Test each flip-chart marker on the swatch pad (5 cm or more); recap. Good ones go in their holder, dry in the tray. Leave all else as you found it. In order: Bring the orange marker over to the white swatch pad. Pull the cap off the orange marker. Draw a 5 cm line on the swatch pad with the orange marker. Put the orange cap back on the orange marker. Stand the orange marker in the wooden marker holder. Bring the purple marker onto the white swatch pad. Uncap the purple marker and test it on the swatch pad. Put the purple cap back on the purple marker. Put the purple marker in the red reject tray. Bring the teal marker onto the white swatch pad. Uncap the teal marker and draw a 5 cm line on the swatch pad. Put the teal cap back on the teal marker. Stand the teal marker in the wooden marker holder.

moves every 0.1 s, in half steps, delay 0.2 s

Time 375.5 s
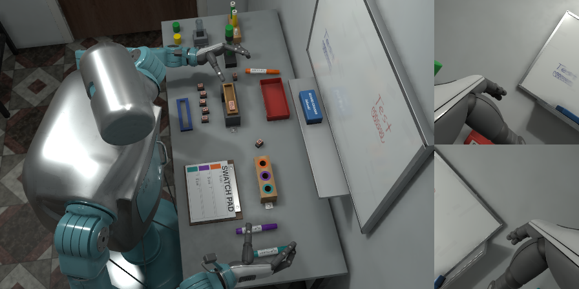C559 R523770344541514590590507457096t515488623i521606624m504606625e420798292 L505789497569508428429525434096t515512623i521394624m504394625e390775493

hold
R499504502494498501500t500506501i500494501m500494500 L503496505500496503500t500494501i500506501m500506500
R499510504489494501500t500511501i500489501m500488500 L508488512502488507500t500489501i500511501m500512500
R498518506480490502500t500511501i500488501m500488500 L517480521503480512500t500489501i500512501m500512500
R498522506475486503500t500512500i500488500m500488500 L522476527506474518500t500488500i500512500m500512500
R497524507473484504500t500512500i500489500m500488500 L525474533508470519500t500488500i500511500m500512500
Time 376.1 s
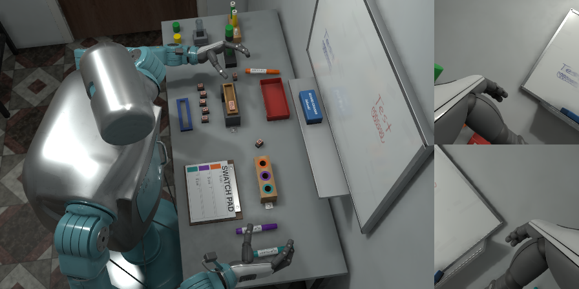C559 R523772344539519590591506460087t515496624i521597626m504598625e420797290 L507787499573512433432523430086t515504624i521403626m504402625e390774493

R498520506476484501500t500512500i500489500m500488500 L525476533508468522500t500488500i500511500m500512500
R498518506479484501500t500512500i500489500m500488500 L522478533508470522500t500488500i500511500m500512500
R497518507480486502500t500511500i500489500m500488500 L521480532511470522500t500489500i500511500m500512500
R495518506479484501500t500510500i500493500m500493500 L519482533513470523500t500490500i500505500m500505500
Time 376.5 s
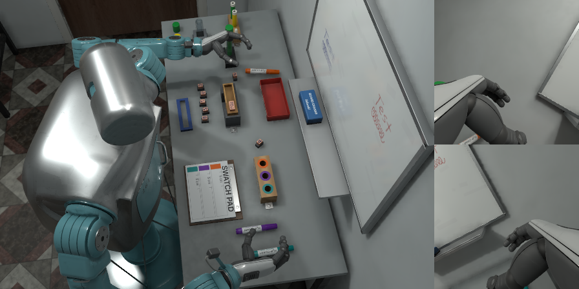C559 R521777346528536589595500470058t515510624i521583626m504583625e423792284 L512782506583527450445518418058t515490624i521417626m504417625e389767497

R495518506478482498500t500503500i500494500m500495500 L518484532511472524500t500498500i500505500m500505500e523466542
R495518506478482498500t500502500m500497500 L515486530512476527500t500498500e530472539
R495516506480482499500t500499500i500498500m500499500 L514488527512478530500i500503500m500502500e534478540
R493514505483482499500t500506499i500496499m500498499 L513490526512480533500t500492499i500506499m500503499e543486539
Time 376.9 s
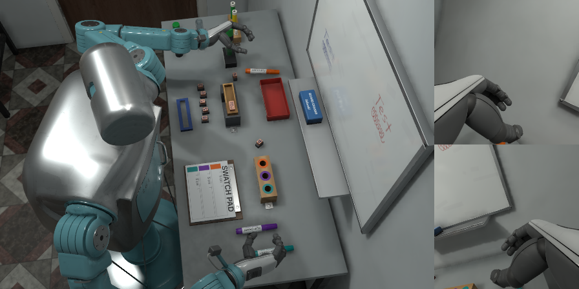C559 R520782347518550585598497482039t515519625i521573626m504574625e427787280 L516779514585545471460516410040t515481625i521426626m504426625e393759506

R493516505484482498500t500502500i500499500m500499500 L511494524512482533500t500499500i500502500m500501500e548494536
R493514505483480496500t500504500i500497500m500498500 L511494522511486534500t500499500i500499500e551496536
R493516505481478495500t500507499i500496499m500497500 L509494517510490536500t500502500e555498534
R495516503483478496500t500499500i500501500m500500501 L509496515507496536500e556500529
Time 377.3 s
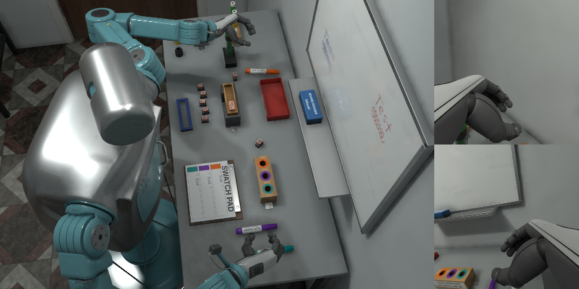C559 R518785348507560579600493496034t515522624i521570625m504572625e430784278 L519778520574566486469516406033t515477624i521430625m504428625e402756514

R493514505485480496500t500498500m500501500 L506498512506500538500e557504525
R493512505485480496500 L505500509504502539500e560502525
R493512505487480494500 L505500507503506538500e561506520
R493514502487478494500 L506502502501510537500e556510517
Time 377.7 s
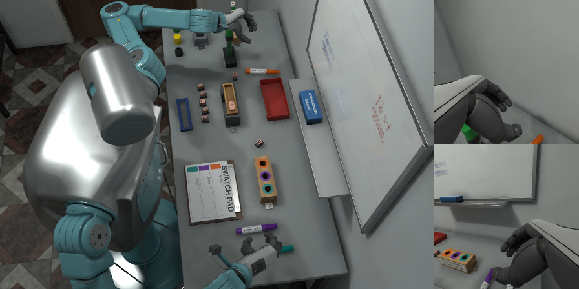C559 R517789349498570572599491512033t515523624i521570625m504571625e433782277 L519778523554584491467512406036t515479624i521428625m504428625e413756520

R493512502485476493500 L504500498500514536500e553504514
R492512504485476493500 L502502497498518534500
R493512505488478493500 L504502495498520532500
R495510503491478493500 L505502494496522530500
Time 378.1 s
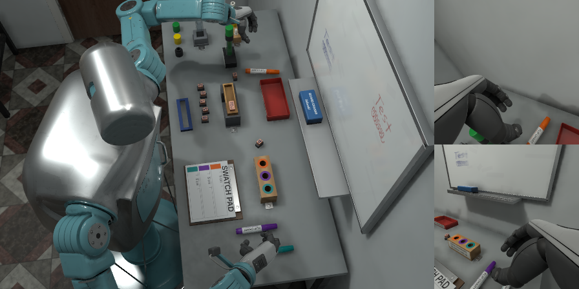C559 R515792349490577563595488530034t515523624i521571625m504571625e437780277 L519779523529595488457502410036t515479624i521428625m504428625e426757524

R495508503491478493500 L505502494493526528500
R493510502491478493500 L503502493493528525500
R493512502490476490500 L503502490491528524500
R493510502490476490500 L504502488493530522500
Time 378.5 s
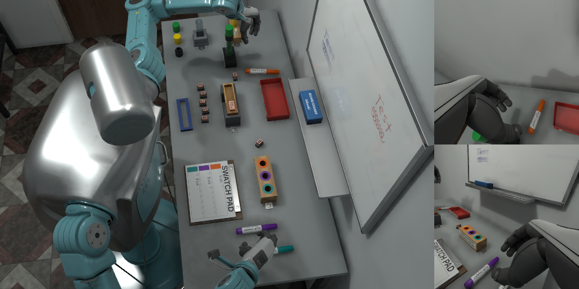C559 R513794350485583554588486546034t515523624i521571625m504571625e440780278 L519779521505598482442488419036t515479624i521428625m504428625e434752526

R493510502492476491500 L504500488492532519500
R493508502493478489500 L503500490489532517500
R496508502493478489500 L503500490489534514500
R495508503493478489500 L504500488490534512500
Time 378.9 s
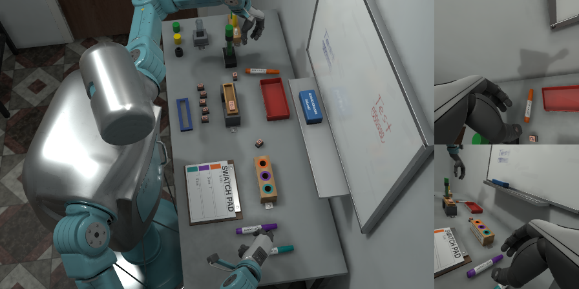C559 R512797350482587546577483561034t515523624i521571625m504571625e442780279 L519780519485596477429473435036t515479624i521428625m504428625e440749527

R494508501494476488500 L504500488490534510500
R494508501496476486500 L503498487488534508500
R496508502497476488500 L503498487489536507500
R496508502496478489500 L504498488489536504500
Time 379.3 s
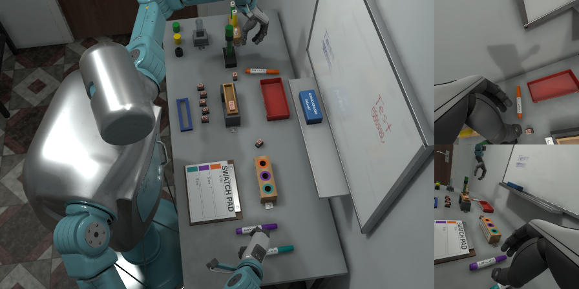C559 R511799350483591539564480574034t515523624i521571625m504571625e444780280 L519780516470592475418462458036t515479624i521428625m504428625e444747528

R496506502497478488500 L506498489488536503500
R496506502498478486500 L504498488487536500500
R496506502498478486500 L504498488487536500500
R496506502498476486500 L503498490488536498500
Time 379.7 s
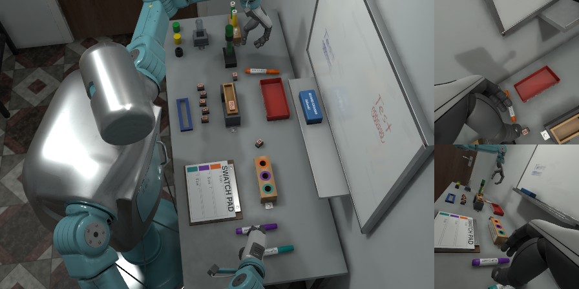C559 R510800350486593534548476584034t515523624i521571625m504571625e446780281 L520779514461589477411457485036t515479624i521428625m504428625e448745528

R496506502500478484500 L505498491488536496500
R499506502500480484500 L505498491488536493500
R499504502501480486500 L506496489489534491500e507490501
R499504502502478484500 L505496491488534490500
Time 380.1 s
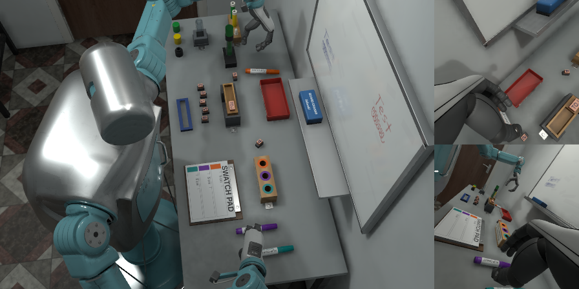C559 R509802350491594531531473591034t515523624i521571625m504571625e447781282 L521778512457588480410458513036t515479624i521428625m504428625e451745528

R499506502502478481500 L505498491488536490500
R499506502502480481500 L505496491488534490500
R499504502502482484500 L505496491487534487500
R499502502500488490500 L505496491487532484500
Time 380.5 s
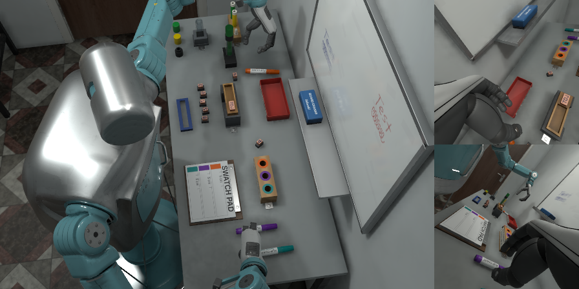C559 R509803351498595532512469594034t515523624i521571625m504571625e448782284 L522778510458589483414467539036t515479624i521428625m504428625e452743528

R499502502500496497500 L505498491488532483500
R500500500 L505496494488532483500
L505496494488532483500
L506496492489530481500
